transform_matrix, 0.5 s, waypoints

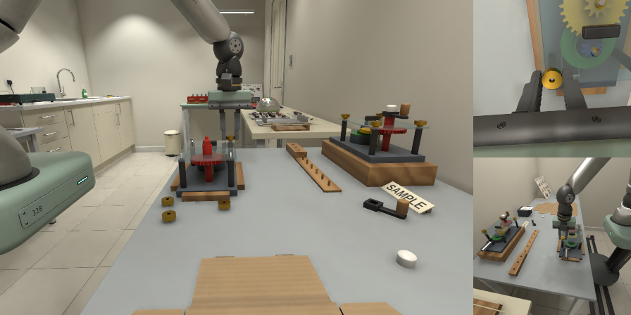R 472 260 901, 0 0 -100, -100 1 0, 24. Base. Camera 451 -409 1029, 5 96 -28, 100 -6 -1
matrix: -0.012 -1.000 0.000 0.472 -1.000 0.012 0.002 0.260 -0.002 0.000 -1.000 0.901; gripper: 0.024
base: 0.000 0.000 0.000

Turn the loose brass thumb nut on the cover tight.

matrix: -0.689 -0.725 0.001 0.473 -0.725 0.689 0.002 0.261 -0.002 0.001 -1.000 0.900; gripper: 0.014
